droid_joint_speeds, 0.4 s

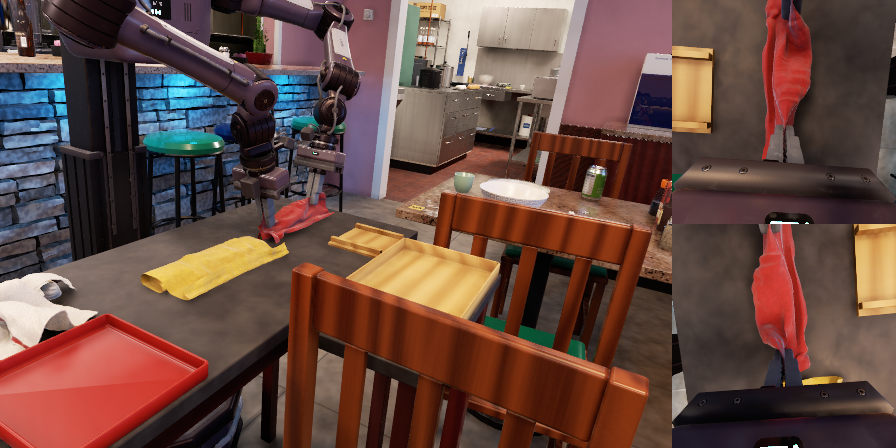R joints 72 21 -107 96 -53 -14 -111, 386 24 38, 0 26 -97, 100 1 0, 3. L joints 74 59 -109 109 -50 -8 -136, 382 197 48, 0 -26 -97, -100 0 0, 2. Torso joints 810. Base. Camera 987 -743 379, -47 82 -33, 85 52 8

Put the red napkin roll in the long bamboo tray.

[0.03, 0.04, 0.03, 0.08, -0.03, -0.01, 0.05, 0.97, 0.04, 0.03, 0.02, 0.06, -0.05, 0.01, 0.03, 0.97, 0.000, 0.000, 0.000, 0.000]
